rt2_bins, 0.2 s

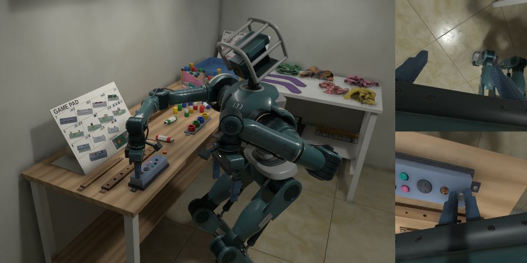R 520 29 63, -1 0 -100, 35 93 0, 13. L 352 432 237, 0 0 -100, 0 -100 0, 110. Base. Camera 775 1193 838, -35 -82 -44, -93 37 5

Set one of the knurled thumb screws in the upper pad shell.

0 128 128 127 127 127 52 255 128 128 128 128 128 128 0 128 128 128
